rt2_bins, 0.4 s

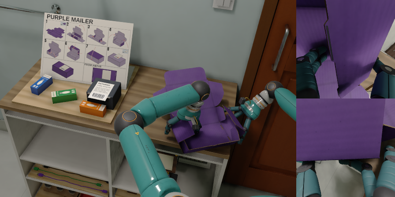R 645 -45 11, -24 68 -69, 96 28 -6, 114, tips 0 -87 140, 12 95 135, -12 -9 130. L 601 162 28, 10 18 -98, -22 96 16, 96, tips 0 57 146, 12 -55 146, -12 -56 147. Base. Camera -350 329 995, 76 -2 -64, 0 -100 4

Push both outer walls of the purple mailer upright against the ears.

0 125 136 128 128 129 141 9 128 131 130 128 128 128 128 128 128 127 128 127 128 128 128 60 128 128 128 128 128 128 128 128 128 128 128 128
